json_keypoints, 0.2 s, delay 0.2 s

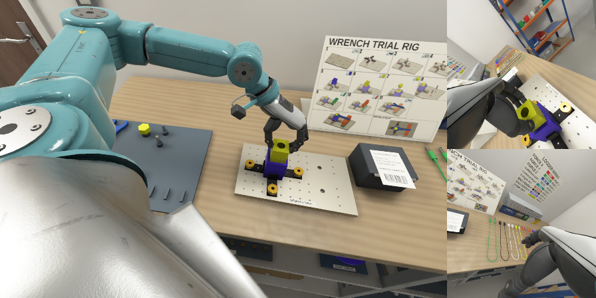R 537 -279 344, 1 1 -100, 100 0 1, 96, tips 15 -12 123, 21 106 124, 4 106 125. L 438 225 132, 0 -4 -100, -62 78 -3, 35, tips 15 -22 124, 24 -71 126, 7 -72 125. Base. Head 50 50. Camera 104 59 520, 42 49 -76, 76 -65 0
{"right": {"points": [536.8, -279.9, 464.5, 479.4, -279.0, 344.2, 595.4, -279.3, 344.8], "thumb": [15.0, -12.0, 123.1], "index": [21.2, 105.6, 124.2], "middle": [4.1, 106.3, 125.3]}, "left": {"points": [438.0, 229.5, 252.3, 421.4, 246.5, 131.5, 455.5, 203.9, 133.2], "thumb": [15.3, -21.7, 124.0], "index": [24.3, -71.1, 125.5], "middle": [6.5, -71.6, 124.8]}, "base": [0.0, 0.0, 0.000], "head": [0.868, 0.867]}

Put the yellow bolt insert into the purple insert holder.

{"right": {"points": [536.7, -279.9, 464.5, 479.3, -279.0, 344.2, 595.3, -279.3, 344.8], "middle": [4.0, 106.3, 125.3]}, "left": {"points": [437.9, 229.6, 235.4, 425.9, 240.8, 114.9, 450.8, 209.7, 116.1], "thumb": [16.3, -40.4, 119.8], "index": [22.9, -60.7, 122.4], "middle": [6.1, -62.1, 121.9]}, "base": [0.0, -0.2, 0.000], "head": [0.866, 0.866]}
